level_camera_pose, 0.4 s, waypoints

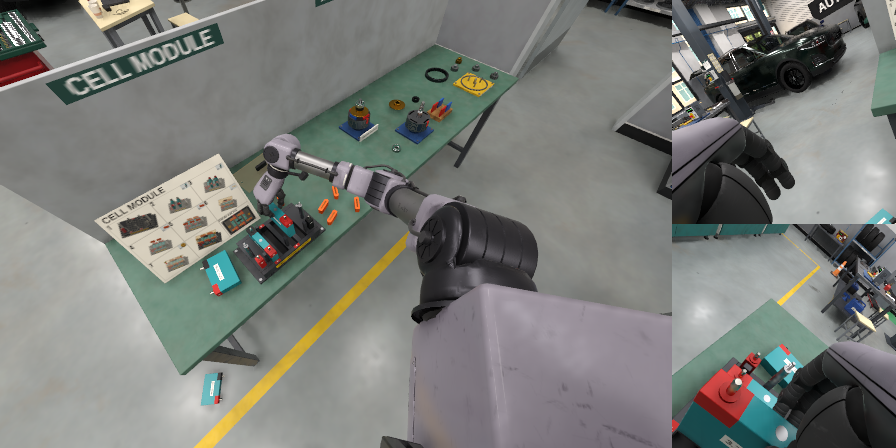R -206 712 486, 0 100 4, -68 3 -73, 21, tips 16 30 124, 22 66 125, 5 66 125, -12 43 55, -28 40 51. L -120 730 -325, -27 94 19, 95 29 -9, 42, tips 15 -18 124, 23 -75 125, 5 -75 125, -13 -76 122, -34 -76 109. Base. Camera 1715, 0 86 52, 100 0 0
R449678372500600504432503427021t500500500i500500500m500500500r500500500l500500500 L470683169473594519595529491042t500500500i500500500m500500500r500500500l500500500 B500500500

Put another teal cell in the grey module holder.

R448688372497600505432502427007t502526490i499485496m500487494r500499501 Lm500501500
